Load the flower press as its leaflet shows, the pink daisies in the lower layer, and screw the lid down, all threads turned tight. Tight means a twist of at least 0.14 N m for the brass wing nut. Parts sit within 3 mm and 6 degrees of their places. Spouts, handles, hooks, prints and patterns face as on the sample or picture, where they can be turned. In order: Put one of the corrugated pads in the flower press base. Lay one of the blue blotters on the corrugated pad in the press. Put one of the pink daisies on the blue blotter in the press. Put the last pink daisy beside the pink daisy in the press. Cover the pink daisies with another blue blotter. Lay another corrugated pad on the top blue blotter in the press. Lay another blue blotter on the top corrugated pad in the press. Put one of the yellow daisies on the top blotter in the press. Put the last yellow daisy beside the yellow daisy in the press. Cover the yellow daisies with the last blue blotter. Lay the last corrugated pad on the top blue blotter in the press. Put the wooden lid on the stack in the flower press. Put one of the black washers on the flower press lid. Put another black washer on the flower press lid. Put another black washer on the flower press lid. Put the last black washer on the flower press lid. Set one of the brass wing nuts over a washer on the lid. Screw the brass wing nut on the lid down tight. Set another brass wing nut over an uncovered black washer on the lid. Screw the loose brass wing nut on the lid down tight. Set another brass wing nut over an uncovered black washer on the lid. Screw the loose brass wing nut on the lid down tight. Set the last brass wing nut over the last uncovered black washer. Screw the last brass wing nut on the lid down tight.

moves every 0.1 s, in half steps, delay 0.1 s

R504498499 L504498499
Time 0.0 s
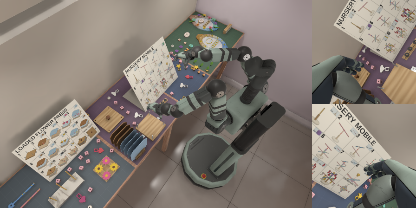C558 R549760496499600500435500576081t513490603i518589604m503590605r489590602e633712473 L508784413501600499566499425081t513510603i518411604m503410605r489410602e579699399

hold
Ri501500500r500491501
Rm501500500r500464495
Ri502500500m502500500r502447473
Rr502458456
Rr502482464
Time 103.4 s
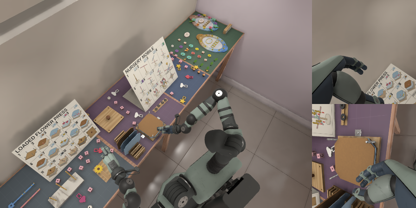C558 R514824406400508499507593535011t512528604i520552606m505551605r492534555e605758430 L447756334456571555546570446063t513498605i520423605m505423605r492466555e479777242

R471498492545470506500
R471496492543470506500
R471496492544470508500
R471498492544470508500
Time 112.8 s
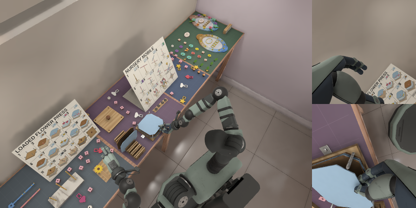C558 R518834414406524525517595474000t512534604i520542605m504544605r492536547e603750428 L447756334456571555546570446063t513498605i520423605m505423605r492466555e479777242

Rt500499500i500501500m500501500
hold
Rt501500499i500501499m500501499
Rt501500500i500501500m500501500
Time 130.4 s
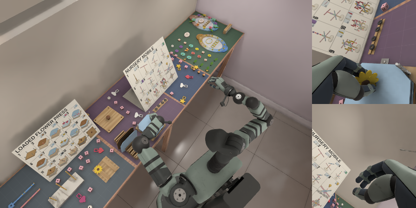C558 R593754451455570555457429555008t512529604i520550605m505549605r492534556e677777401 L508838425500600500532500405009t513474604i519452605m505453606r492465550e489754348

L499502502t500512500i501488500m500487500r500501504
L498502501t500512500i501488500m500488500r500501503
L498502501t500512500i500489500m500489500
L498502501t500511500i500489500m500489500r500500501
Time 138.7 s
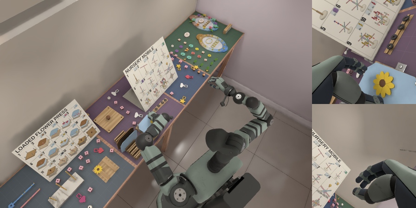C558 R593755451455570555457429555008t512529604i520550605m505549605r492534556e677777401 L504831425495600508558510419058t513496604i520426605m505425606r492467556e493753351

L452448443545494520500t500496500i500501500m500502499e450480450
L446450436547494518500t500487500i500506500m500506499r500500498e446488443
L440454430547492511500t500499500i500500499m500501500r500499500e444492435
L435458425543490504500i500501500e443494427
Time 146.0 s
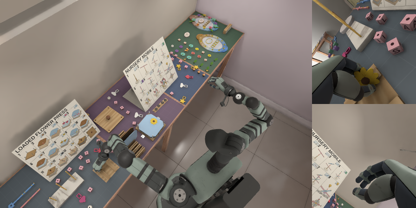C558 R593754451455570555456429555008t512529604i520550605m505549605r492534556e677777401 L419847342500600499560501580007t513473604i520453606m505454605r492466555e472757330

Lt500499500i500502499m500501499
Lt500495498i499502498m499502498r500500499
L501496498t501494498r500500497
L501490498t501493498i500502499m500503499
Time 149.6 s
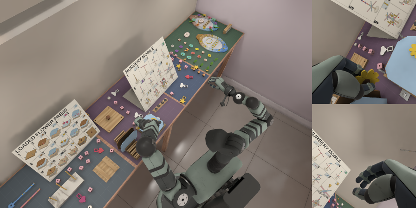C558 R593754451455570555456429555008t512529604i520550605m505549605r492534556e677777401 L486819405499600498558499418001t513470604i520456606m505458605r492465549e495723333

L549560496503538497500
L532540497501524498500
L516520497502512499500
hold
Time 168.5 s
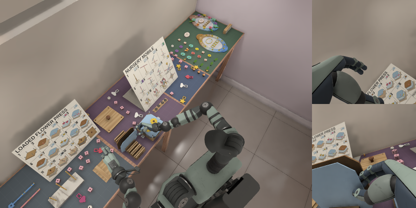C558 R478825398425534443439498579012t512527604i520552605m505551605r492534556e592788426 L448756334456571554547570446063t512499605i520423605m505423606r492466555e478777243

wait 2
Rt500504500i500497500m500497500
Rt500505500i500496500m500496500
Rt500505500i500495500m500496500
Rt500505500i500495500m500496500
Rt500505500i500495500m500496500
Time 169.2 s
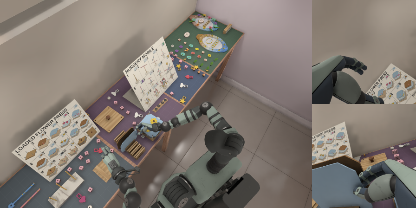C558 R478825398425534443439498579004t512531605i520548605m505548605r492534556e592788426 L448756334456571554547570446063t512499605i520423605m505423606r492466555e478777243

Rt500505500i500495500m500495500
Rt501506497i499497498m500497498r500500499
Rt502514494i498495497m500495496r500500497
Rt503520490i497493495m500492494
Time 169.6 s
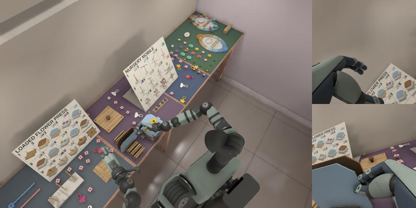C558 R478825398425534443439498579000t512533605i521544606m505545606r492534555e592788426 L448756334456571554547570446063t512499605i520423605m505423606r492466555e478777243

Ri498492496
R502492499t502517492i498491496r500500498
R502480499m498491496r500500498
R505458503r500500498
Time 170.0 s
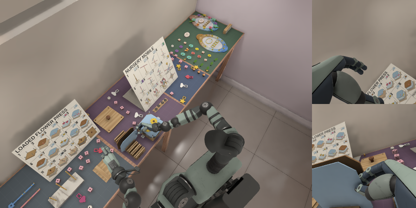C558 R478825398425534443438498579000t513536604i520545605m506546604r492534552e592788426 L448756334456571554547570446063t512499605i520423605m505423606r492466555e478777243

R510436507
R519422522r500500498e528456517
R531412535e543452519
R541410547
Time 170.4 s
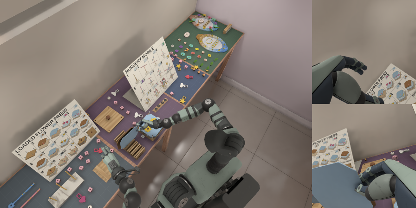C558 R480813400425534443439498579000t512536604i520544605m504546605r492534550e596780428 L448756334456571554547570446063t512499605i520423605m505423606r492466555e478777243

R544406552t503517493i497491497r500501498
R545416549498500499500
R543430542491504498500
R542454531483512499500
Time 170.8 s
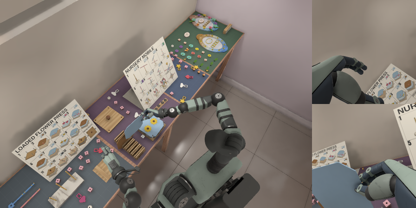C558 R488794410425533443439499579000t512535604i520545605m504545605r492535548e608768431 L448756334456571554546570446063t512499605i520423605m505423606r492466555e478777243

R539484520474518497500r500501499
R536508508467524493500
R534522501460528493500
R534530496457532494500
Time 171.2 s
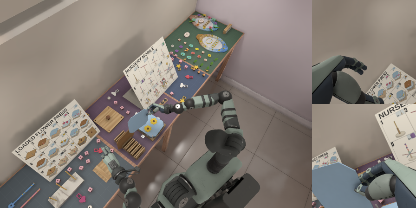C558 R495789415420527446447512584000t512535604i519545605m504545605r492536547e616765432 L448756334456571554547570446063t512499605i520423605m505423606r492466555e478777243

R534534496454532492500
R534532496456532492500
R534532496456532492500e504510499
R532530495457532494500
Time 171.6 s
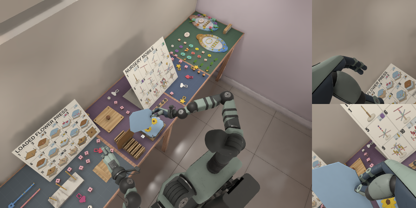C558 R503796415409515460471545584000t512535604i519545605m504545605r492536547e619767432 L448756334456571554547570446063t512499605i520423605m505423606r492466555e478777243

R532532495457532494500
R530532496456530492500
R528532496456530492500
R526534495454532492500
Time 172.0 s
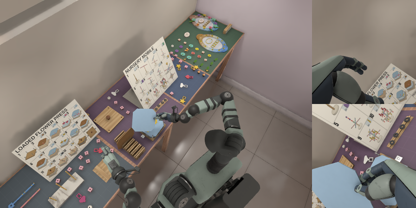C558 R508802415403510476489568572000t512535604i519545605m504545605r492536547e618767432 L448756334456571554547570446063t512499605i520423605m505423606r492466555e478777243

R523536493454532492500
R522536496456532492500
R520536496456532492500
R519536494457532494500t502517493
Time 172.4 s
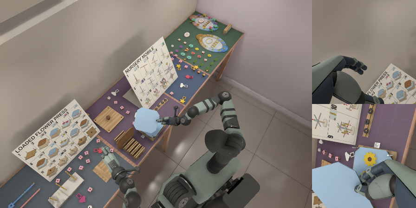C558 R513810414401510495507589546000t512535604i519545605m504545605r492536547e615766432 L448756334456571554547570446063t512499605i520423605m505423606r492466555e478777243

R519538494457532494500
R518536497456532492500
R516536497454532492500e494520502
R513532496461526495500e500518500
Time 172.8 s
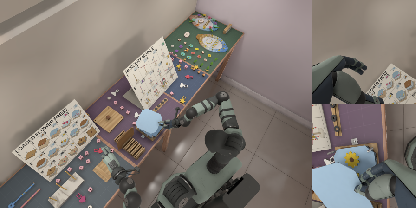C558 R517819414403518516520598508000t512535604i519544605m504545605r492536547e612767432 L448756334456571554547570446063t512499605i520423605m505423606r492466555e478777243

R512524499472520496500e501512502
R508512500484512496500
hold
R504500499498500501500
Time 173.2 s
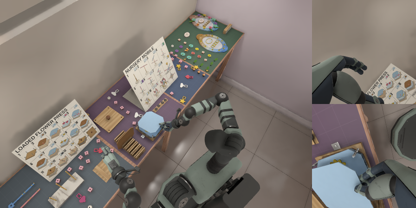C558 R519825414407526526523596483000t512535604i519544605m504545605r492536547e612770432 L448756334456571554547570446063t512499605i520423605m505423606r492466555e478777243

hold
hold
R500502500504502499500
R500508500505504496500
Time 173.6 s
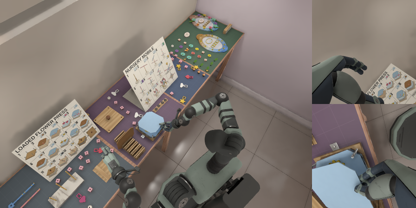C558 R519825414407527526523596482000t512535604i519544605m504545605r492536547e612770432 L448756334456571554547570446063t512499605i520423605m505423606r492466555e478777243

R500518500505504496500
R502526499504504499500
R502530499502502499500
R502528499
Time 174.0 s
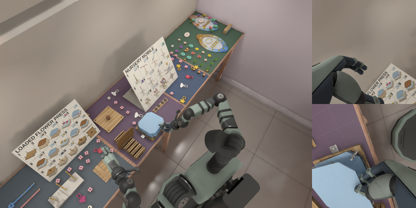C558 R519829414408528529524596485000t512535604i519544605m504545605r492536547e609771432 L448756334456571554547570446063t512499605i520423605m505423606r492466555e478777243

R502522499
R502514499
R502506501t501517492m500493496
hold
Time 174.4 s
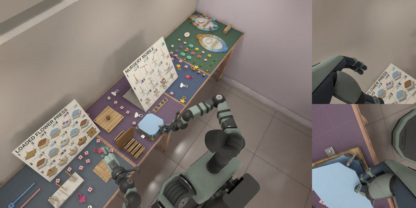C558 R519833414409528530524596485000t512535604i519544605m504545605r492536547e609774431 L448756334456571554547570446063t512499605i520423605m505423606r492466555e478777243

hold
R502498499
Rt501513495i499493497m500494497
Rt500504498i500498499m500498499
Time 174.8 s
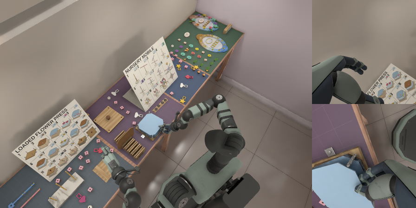C558 R519834414409528530524596485000t512535604i519544605m505545604r492536547e609775431 L448756334456571554547570446063t512499605i520423605m505423606r492466555e478777243

Rt500499500i500501500m500501500
hold
Ri499501500m500501500
Rt500499500i500501500m500501500
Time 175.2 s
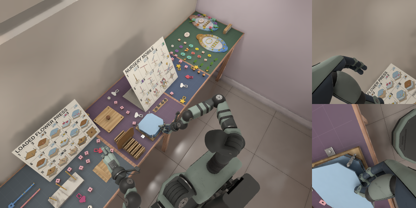C558 R519834414409528530524596485000t511533604i520546605m505546605r492536547e609775431 L448756334456571554547570446063t512499605i520423605m505423606r492466555e478777243

Rt500498500i500503500m500503500
Rt500498500
Rt500498500m500501500r500499501
Rt501498500i500501500r500499504
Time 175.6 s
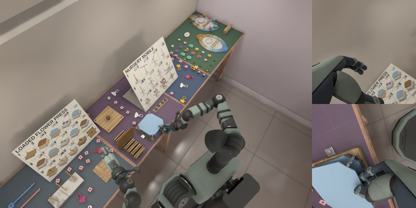C558 R519834414409528530524596485004t511532604i519548605m505549605r492536547e609775431 L448756334456571554547570446063t512499605i520423605m505423606r492466555e478777243

Rr500499504
R505498496r500499505
R507500496m500501500r500499505
R512500492t500499500
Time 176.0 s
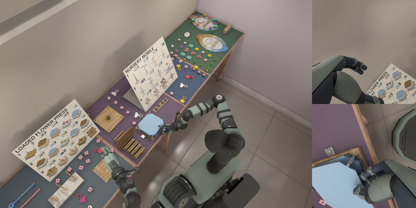C558 R519834414409528529524596485007t512530604i519549605m505549605r492535551e609774431 L448756334456571554547570446063t512499605i520423605m505423606r492466555e478777243

R516502489
R518504489r500500501
R518506491r500500501
R518502489
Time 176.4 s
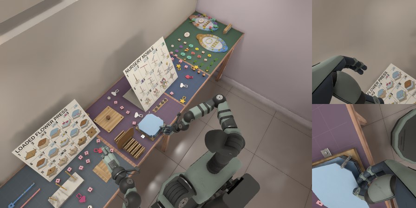C558 R521834412409528530524596485008t512529604i519549605m505550605r492534555e610775432 L448756334456571554547570446063t512499605i520423605m505423606r492466555e478777243

R518490489
R518464489
R514442490e500466500
R510442493
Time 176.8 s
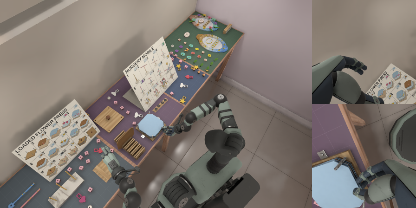C558 R525832410409528529524596485008t512529604i519549605m505550605r492534555e611773432 L448756334456571554547570446063t512499605i520423605m505423606r492466555e478777243

R507458496
R506476498
hold
R502498499
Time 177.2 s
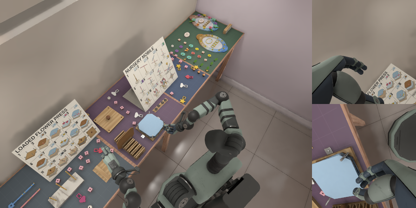C558 R526823409409528529524596485008t512529604i519549605m505550605r492534555e611767432 L448756334456571554547570446063t512499605i520423605m505423606r492466555e478777243

hold
R500500500502500501500t501498500i501503500m500502500
R496500499507494502500t501497500
R487500499515488502500
R477500500526478505500i500501500
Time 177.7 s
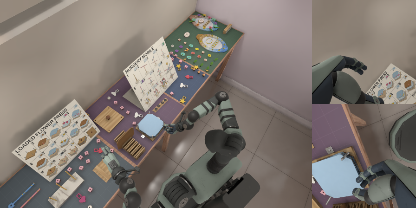C558 R525823409408527529524596488011t513528604i520551605m505551605r492534555e611767432 L448756334456571554547570446063t512499605i520423605m505423606r492466555e478777243

R466502499536472508500
R463502500542468509500
R461500501542466509500
R461500501542466509500
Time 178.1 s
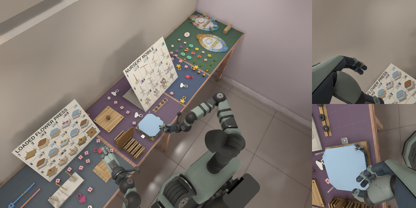C558 R518823409403517516520597515013t513526604i520552605m505552605r492534555e608770431 L448756334456571554547570446063t512499605i520423605m505423606r492466555e478777243

R461500501542466509500
R461500501542466509500
R461500501542466509500
R461500501542466509500e506528498
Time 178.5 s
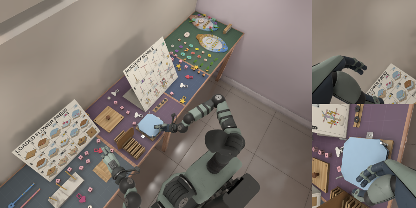C558 R509823408401510496507588547013t513526604i520552605m505552605r492534555e608775431 L448756334456571554547570446063t512499605i520423605m505423606r492466555e478777243

R461498501542466509500
R459498503543466511500
R459496502543466511500
R459498502545466510500
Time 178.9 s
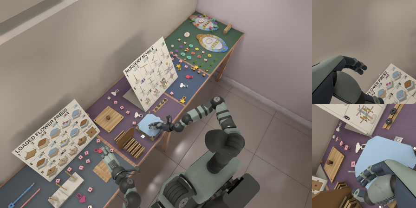C558 R501823408403509477490572569013t513526604i520552605m505552605r492534555e608779431 L448756334456571554547570446063t512499605i520423605m505423606r492466555e478777243

R458496500542466509500
R459496502542466509500
R459496502542466509500
R459498502542466509500
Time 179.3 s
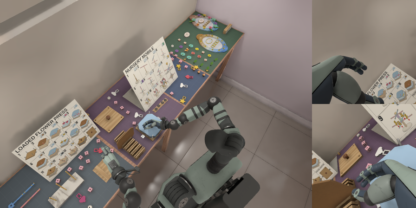C558 R491823408412514455464543583013t513526604i520552605m505552605r492534555e602779430 L448756334456571554547570446063t512499605i520423605m505423606r492466555e478777243

R458496500542468509500
R458494500542468509500
R460496499540468507500
R469496501531474508500
